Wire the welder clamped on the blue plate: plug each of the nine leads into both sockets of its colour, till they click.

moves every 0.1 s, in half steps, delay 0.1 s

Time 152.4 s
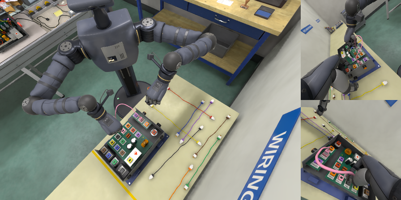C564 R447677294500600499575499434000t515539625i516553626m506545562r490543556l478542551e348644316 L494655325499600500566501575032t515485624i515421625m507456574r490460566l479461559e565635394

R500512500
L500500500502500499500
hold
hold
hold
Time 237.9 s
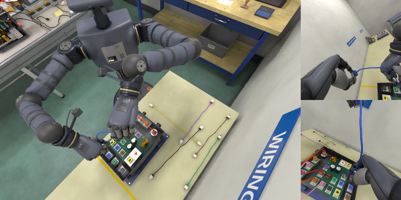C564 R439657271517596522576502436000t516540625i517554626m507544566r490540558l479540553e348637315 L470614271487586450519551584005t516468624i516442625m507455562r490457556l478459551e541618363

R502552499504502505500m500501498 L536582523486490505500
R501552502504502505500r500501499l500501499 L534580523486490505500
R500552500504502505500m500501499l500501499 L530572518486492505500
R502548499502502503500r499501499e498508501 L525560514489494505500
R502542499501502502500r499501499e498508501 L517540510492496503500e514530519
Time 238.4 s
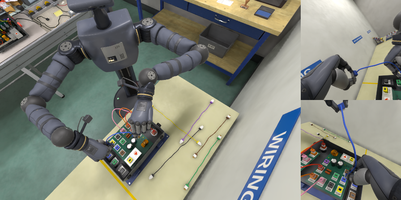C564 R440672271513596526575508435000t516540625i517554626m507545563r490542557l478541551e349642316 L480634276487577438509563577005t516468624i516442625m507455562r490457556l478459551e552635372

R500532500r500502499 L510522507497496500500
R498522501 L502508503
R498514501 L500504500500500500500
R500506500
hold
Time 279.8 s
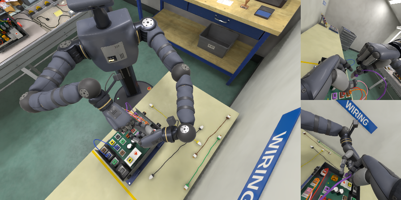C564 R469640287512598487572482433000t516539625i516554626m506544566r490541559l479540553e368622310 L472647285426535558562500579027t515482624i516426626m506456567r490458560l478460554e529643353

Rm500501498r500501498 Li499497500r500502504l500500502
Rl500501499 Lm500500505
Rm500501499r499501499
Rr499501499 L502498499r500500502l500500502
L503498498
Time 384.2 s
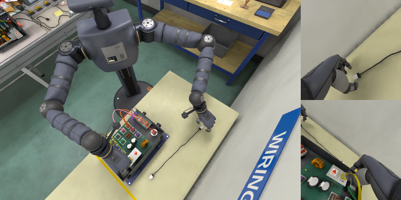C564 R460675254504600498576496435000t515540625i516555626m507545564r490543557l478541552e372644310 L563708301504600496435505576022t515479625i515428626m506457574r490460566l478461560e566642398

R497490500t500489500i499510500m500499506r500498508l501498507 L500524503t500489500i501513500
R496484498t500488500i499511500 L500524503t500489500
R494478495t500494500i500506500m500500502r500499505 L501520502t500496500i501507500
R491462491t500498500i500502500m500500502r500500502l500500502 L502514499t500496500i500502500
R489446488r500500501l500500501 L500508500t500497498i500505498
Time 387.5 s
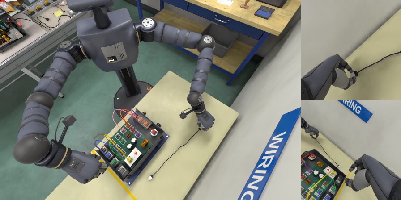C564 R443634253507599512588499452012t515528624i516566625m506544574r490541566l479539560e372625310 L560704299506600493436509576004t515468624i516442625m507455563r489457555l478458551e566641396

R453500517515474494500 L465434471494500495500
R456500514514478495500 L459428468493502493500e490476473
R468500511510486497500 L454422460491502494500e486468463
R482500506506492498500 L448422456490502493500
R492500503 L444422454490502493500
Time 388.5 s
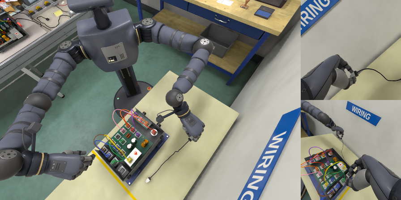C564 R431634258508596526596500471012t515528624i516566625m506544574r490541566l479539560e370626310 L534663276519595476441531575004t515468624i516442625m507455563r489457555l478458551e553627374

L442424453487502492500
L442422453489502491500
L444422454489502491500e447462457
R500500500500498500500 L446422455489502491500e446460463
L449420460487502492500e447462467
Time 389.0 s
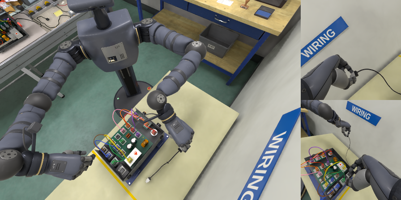C564 R431634258508596526596500471012t515528624i516566625m506544574r490541566l479539560e370625310 L519642262525590465445543572004t515467624i516442625m507455563r489457555l478458551e539617362

L454418467488502494500
L460414472490502493500
L465410476490502493500
L469406481490502493500
L473404487491502494500e456454494
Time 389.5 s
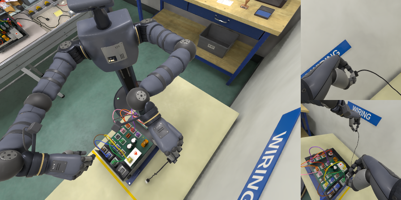C564 R431634258508596526596500472012t515528624i516566625m506544574r490541566l479539560e370625310 L507619253530585456450553568004t515468624i516442625m507455563r489457555l478458551e526608356

L479402495491500494500e460452499
L483398500491500494500e462456502
L488396504493502493500e465456506
L490394507493502493500e464456509
L491394509492502496500e460458509
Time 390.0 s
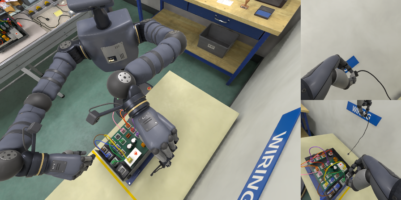C564 R431634258508596526596500472012t515528624i516566625m506544574r490541566l479539560e370625310 L503591252535579450454561564004t515468624i516442625m507455563r489457555l478458551e515595357

L490396510492502496500e454460508
L485402513491500494500e454460511
L480410520491500494500
L474420526493502493500
L468428531494502495500
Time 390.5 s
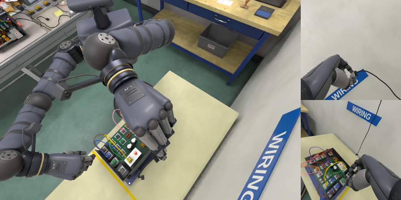C564 R431634258508596526596500472012t515528624i516566625m506544574r490541566l479539560e370625310 L499564256538574444457567560004t515468624i516442625m507455563r489457555l478458551e503585360

L458440538492500496500
L452450542491500494500
L442460549493502493500
L437470556493502493500
L430480563491502494500e500474524
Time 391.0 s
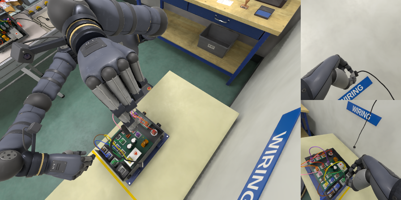C564 R431634258508596526596500472012t515528624i516566625m506544574r490541566l479539560e370625310 L485550267541568439462574556004t515468624i516442625m507455563r489457555l478458551e500578365

L425488567491500494500
L424492569494500495500
L425494567494502495500e483468532
L433496558494502495500e478464538
L443496551495500496500e474466536
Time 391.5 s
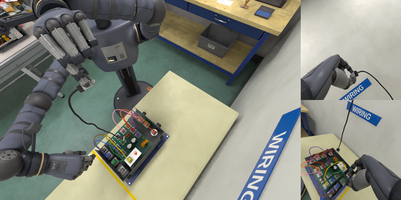C564 R431634258508596526596500472012t515528624i516566625m506544574r490541566l479539560e370625310 L466546285544560433467580550004t515468624i516442625m507455563r489457555l478458551e497571373

L450498543496500498500e475476528
L458498538496500498500e480484520
L467498529
L475498523499500498500
L483498514
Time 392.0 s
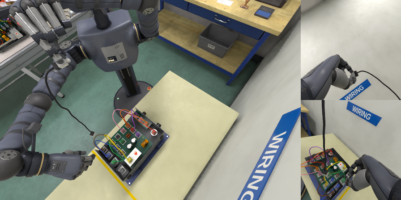C564 R431634258508596526596500472012t515528624i516566625m506544574r490541566l479539560e370625310 L454546295545556431469583547004t515468624i516442625m507455563r489457555l478458551e491566378

L490498510
hold
hold
hold
hold
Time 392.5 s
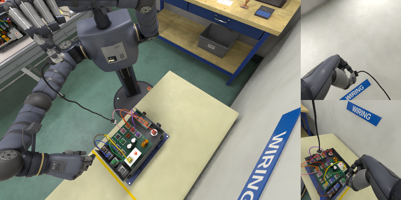C564 R431634258508596526596500472012t515528624i516566625m506544574r490541566l479539560e370625310 L452545297545556430470583547004t515468624i516442625m507455563r489457555l478458551e490566378

hold
R500498503
hold
hold
hold
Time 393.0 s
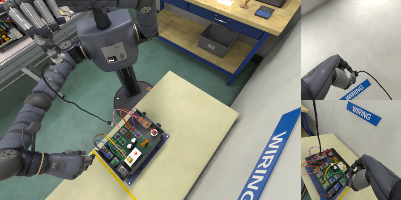C564 R431634258508596526596500472012t515528624i516566625m506544574r490541566l479539560e370625310 L452545297545556430470583547004t515468624i516442625m507455563r489457555l478458551e490566378

hold
hold
hold
hold
hold
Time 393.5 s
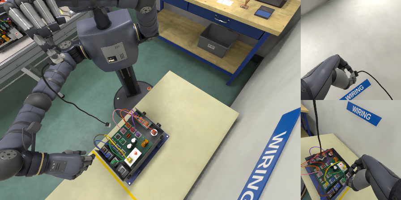C564 R431634258508596526596500472012t515528624i516566625m506544574r490541566l479539560e370625310 L452545297545556430470583547004t515468624i516442625m507455563r489457555l478458551e490566378

hold
hold
hold
hold
hold
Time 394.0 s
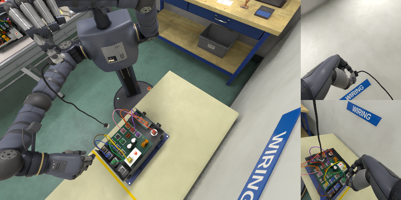C564 R431634258508596526596500472012t515528624i516566625m506544574r490541566l479539560e370625310 L452545297545556430470583547004t515468624i516442625m507455563r489457555l478458551e490566378

hold
hold
hold
hold
hold
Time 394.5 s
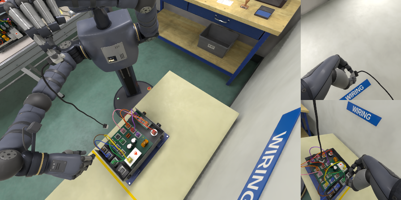C564 R431634258508596526596500472012t515528624i516566625m506544574r490541566l479539560e370625310 L452545297545556430470583547004t515468624i516442625m507455563r489457555l478458551e490566378

hold
hold
hold
hold
hold
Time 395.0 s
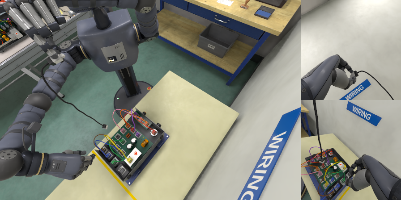C564 R431634258508596526596500472012t515528624i516566625m506544574r490541566l479539560e370625310 L452545297545556430470583547004t515468624i516442625m507455563r489457555l478458551e490566378

hold
hold
hold
hold
R503500510
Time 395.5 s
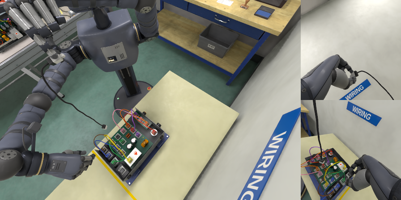C564 R431634258508596526596500472012t515528624i516566625m506544574r490541566l479539560e370625310 L452545297545556430470583547004t515468624i516442625m507455563r489457555l478458551e490566378

R506500523
R512500538500498497500
R517498554502494496500e467522506
R520498565501494494500e466522505
R521500566501496494500e466518505
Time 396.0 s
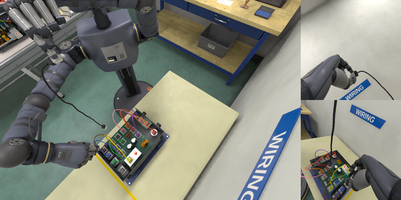C564 R435634270509596527597498475012t515528624i516566625m506544574r490541566l479539560e363630311 L452545297545556430470583547004t515468624i516442625m507455563r489457555l478458551e490566378

R521500564502496496500e475518506 Le503498500
R520498562502494496500
R517500552500496497500
R512496538500498497500
R506496525
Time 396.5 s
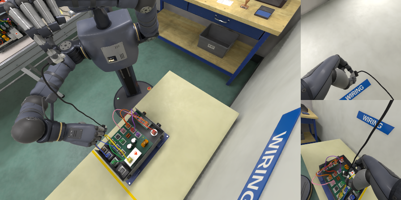C564 R440634284511596527597495478012t515528624i516566625m506544574r490541566l479539560e357634312 L452545297545556430469583547004t515468624i516442625m507455563r489457555l478458551e490566378

R502498513
hold
R500500500
Lt503488496
hold
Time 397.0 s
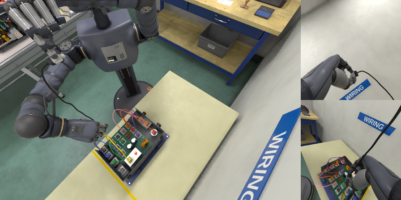C564 R440634286512595528597494478012t515528624i516566625m506544574r490541566l479539560e357635312 L452545297545556430470583547004t515467624i516442625m507455563r489457555l478458551e490566378

hold
hold
hold
hold
Lt501489497
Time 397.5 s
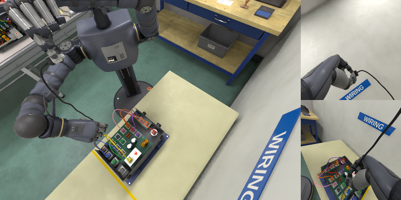C564 R440633286512595528597494478012t515528624i516566625m506544574r490541566l479539560e357635312 L452545297545556430470583547004t516467624i516441625m507455563r489457555l478458551e490566378

R502500499500498500500t500504500i500496500
R502500499498496501500
R502500496500496503500t500504500i500496500
R502500496500496503500t500504500i500496500
R502500496t500504500i500496500
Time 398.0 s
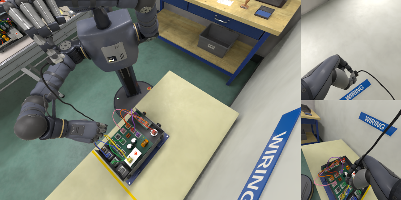C564 R440634285510596528598496481005t515533624i516561625m506544574r490541566l479539560e359634312 L452545297545556430470583547004t516468624i516442625m507455563r489457555l478458551e490566378

R502500499498498501500t499504500i500496500
Rt499504500i500496500
Rt500504500i501496500
R500498500t500504500i500495500
Rt500504500i500495500
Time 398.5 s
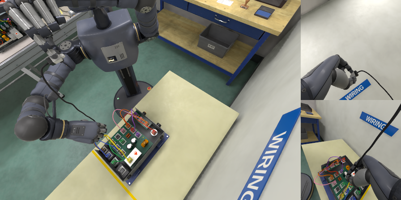C564 R440634285509596527598496482000t515538624i516555626m506544574r490541566l479539560e359634312 L452545297545556430470583547004t516468624i516442625m507455563r489457555l478458551e490566378

Rt500505500i501495500
Rt500506500i501494499
R501504502501502502500t500508499i501493498 L506506501500504500500
R504510505501506502500t500505498i501495498 L511518502502508499500
R509518509501510502500t501509497i502489497m500500499r500500499l500500499 L524532500503512500500
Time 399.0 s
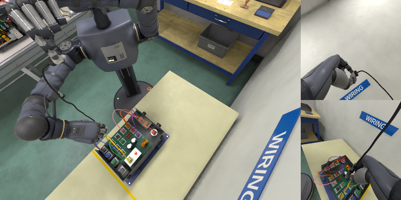C564 R440634285509596527598497480000t515540626i516554626m506544574r490541566l479539560e359634312 L453547297543556429471583548004t516468624i516442625m507455563r489457555l478458551e494566378

R514526512500514503500t501514495i502485495m500500497r500500497l501500497 L536546499507518503500
R515534514501518504500t501516495i502486495 L544560500508522501500
R516538516504520505500m500500497r500500497l501501497 L549568499508526501500t500488496e601530504
R517540517504522505500m500500497r500500497 L550572498511528502500e602538508
R517540517501522504500m500500497r500500497l500500498 L550572498511528502500e599546507
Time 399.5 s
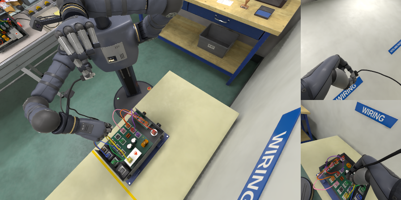C564 R445644289510596528593501464000t515540625i516552626m506544570r490541562l479540556e355638313 L464564296527562426482579559004t515467624i516441625m507455563r489457555l478458551e519574378

R515540514501520504500m500500497r500500497l500500498 L550572498510526500500e596552510
R513538511502520503500m500500497l500500498 L550572498510526500500e592558515
R510540507502518503500m500500497r500501497l500501498 L550572498511528502500e588562520
R507540503501514504500m500500497l500501498 L550572498511528502500
R504540499501512504500m500500497 L550572498508528501500
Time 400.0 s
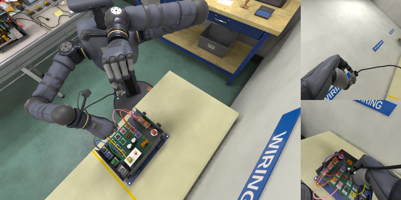C564 R448655291511596527585505448000t515540625i516552626m506544565r490541558l479540552e353642314 L477584296508568428498573569004t515467624i516441625m507455563r489457555l478458551e543590382

R503540498501512502500m500501498r499501499l500501499 L549572497508528501500
R500540497501512502500r499501499l500501499 L551572495510528500500
R499540496501510502500e491510504 L549572497510528500500e554560545
R501540494501510502500r500501499 L548570498511526502500e547554548
R502538496501512502500 L549570497511526502500e540552545
